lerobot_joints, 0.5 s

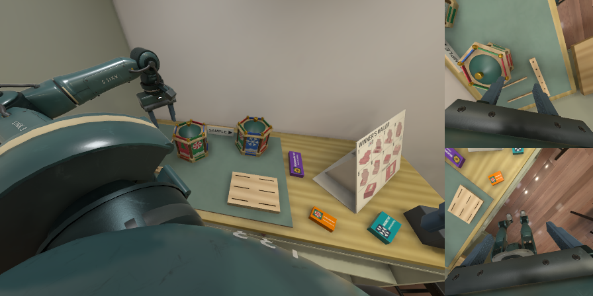R joints 119 41 -87 119 -60 98 -99, 329 -126 398, 0 0 -100, 0 -100 0, 110. L joints 93 113 -84 108 -89 97 83, 243 570 269, 1 2 -100, -100 3 -1, 60. Torso joints 481. Base. Head 48 44. Camera 84 61 593, 48 54 -69, 74 -67 0
{"right_j1.pos": 118.5, "right_j2.pos": 40.6, "right_j3.pos": -87.0, "right_j4.pos": 119.3, "right_j5.pos": -60.3, "right_j6.pos": 97.7, "right_j7.pos": -98.7, "right_grip.pos": 100, "left_j1.pos": 92.6, "left_j2.pos": 113.2, "left_j3.pos": -84.0, "left_j4.pos": 108.4, "left_j5.pos": -89.4, "left_j6.pos": 97.4, "left_j7.pos": 83.1, "left_grip.pos": 54, "t1.pos": 481.3, "forward.pos": 0.0, "left.pos": 0.0, "turn_left.pos": 0.0, "pan.pos": 48.0, "tilt.pos": 43.9}

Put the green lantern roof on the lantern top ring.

{"right_j1.pos": 118.6, "right_j2.pos": 40.6, "right_j3.pos": -87.0, "right_j4.pos": 119.3, "right_j5.pos": -60.3, "right_j6.pos": 97.7, "right_j7.pos": -98.7, "right_grip.pos": 100, "left_j1.pos": 92.5, "left_j2.pos": 117.4, "left_j3.pos": -86.4, "left_j4.pos": 112.0, "left_j5.pos": -89.6, "left_j6.pos": 95.2, "left_j7.pos": 82.4, "left_grip.pos": 54, "t1.pos": 481.1, "forward.pos": 0.0, "left.pos": -0.2, "turn_left.pos": 0.0, "pan.pos": 48.0, "tilt.pos": 43.9}
